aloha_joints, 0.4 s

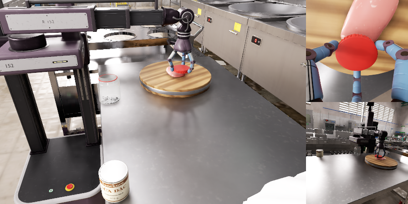R joints -85 122 127 0 -90 -8, 117 685 98, 1 0 -100, -4 100 0, 79, tips 0 -48 146, 41 24 146, -40 23 146. Torso joints 624. Camera 1130 309 529, -84 19 -51, 22 98 0
[-1.476, 0.122, 0.127, -0.005, -1.572, -0.138, 0.55, 0.000, -0.048, 0.146, 0.041, 0.024, 0.146, -0.040, 0.023, 0.146, 0.624]

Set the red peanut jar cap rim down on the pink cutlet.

[-1.560, 0.115, 0.120, 0.000, -1.573, -0.054, 0.45, 0.000, -0.037, 0.145, 0.027, 0.015, 0.144, -0.025, 0.014, 0.144, 0.624]
